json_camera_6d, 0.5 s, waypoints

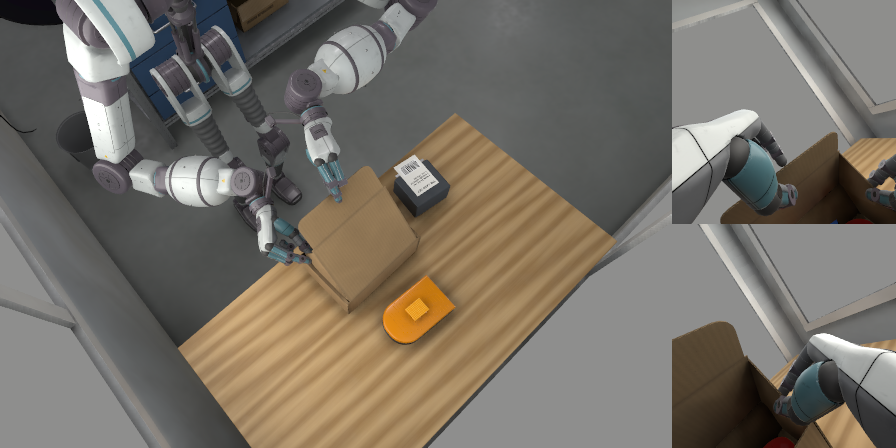R -76 82 1211, 86 51 11, -38 75 -54, 0, tips 22 47 154, 26 68 155, 9 56 79. L -3 -77 1124, 30 85 43, -25 -37 90, 18, tips 21 -32 153, 23 -85 155, 9 -55 93. Base. Camera 1287, -5 -39 -92
{"right": {"position": [-0.076, 0.082, 1.211], "rotation": [0.351, -0.417, -0.838, -0.381, 0.754, -0.535], "gripper": 0.000, "thumb": [0.022, 0.047, 0.154], "index": [0.026, 0.068, 0.155], "middle": [0.009, 0.056, 0.079]}, "left": {"position": [-0.003, -0.077, 1.124], "rotation": [-0.920, 0.378, -0.105, -0.253, -0.366, 0.896], "gripper": 0.018, "thumb": [0.021, -0.032, 0.153], "index": [0.023, -0.085, 0.155], "middle": [0.009, -0.055, 0.093]}, "base": [0.000, 0.000, 0.000]}

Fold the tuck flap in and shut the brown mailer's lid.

{"right": {"position": [-0.075, 0.082, 1.212], "rotation": [0.357, -0.418, -0.835, -0.374, 0.755, -0.538], "gripper": 0.000, "thumb": [0.020, 0.064, 0.147], "index": [0.028, 0.051, 0.148], "middle": [0.009, 0.056, 0.079]}, "left": {"position": [-0.015, -0.074, 1.175], "rotation": [-0.920, 0.378, -0.106, -0.189, -0.191, 0.963], "gripper": 0.017, "thumb": [0.022, -0.032, 0.153], "index": [0.023, -0.084, 0.155], "middle": [0.009, -0.055, 0.093]}, "base": [0.000, 0.000, 0.000]}
